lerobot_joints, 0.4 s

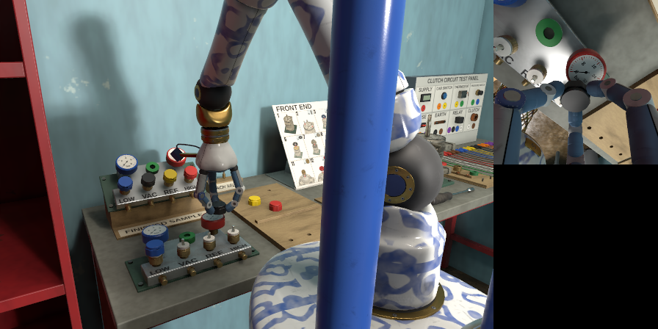R joints -47 22 -26 119 13 42 72, 417 160 92, 1 -1 -100, 51 -86 2, 30, tips 0 -23 146, 20 11 146, -20 11 146. Torso joints 513. Base. Camera -306 328 407, 91 -30 -29, -31 -95 -1
{"j1.pos": -47.0, "j2.pos": 22.0, "j3.pos": -26.1, "j4.pos": 118.8, "j5.pos": 13.0, "j6.pos": 41.8, "j7.pos": 72.2, "grip.pos": 21, "thumb_x.pos": 0.0, "thumb_y.pos": -23.5, "thumb_z.pos": 146.0, "index_x.pos": 20.1, "index_y.pos": 11.2, "index_z.pos": 145.5, "middle_x.pos": -19.9, "middle_y.pos": 10.9, "middle_z.pos": 146.3, "t1.pos": 513.4, "forward.pos": 0.0, "left.pos": 0.0, "turn_left.pos": 0.0}

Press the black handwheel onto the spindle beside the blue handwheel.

{"j1.pos": -56.2, "j2.pos": 20.6, "j3.pos": -21.3, "j4.pos": 119.7, "j5.pos": 10.4, "j6.pos": 41.6, "j7.pos": 76.3, "grip.pos": 11, "thumb_x.pos": 0.0, "thumb_y.pos": -6.7, "thumb_z.pos": 138.5, "index_x.pos": -0.8, "index_y.pos": 0.7, "index_z.pos": 134.2, "middle_x.pos": 2.9, "middle_y.pos": -1.6, "middle_z.pos": 133.6, "t1.pos": 513.4, "forward.pos": 0.2, "left.pos": 0.0, "turn_left.pos": 0.0}
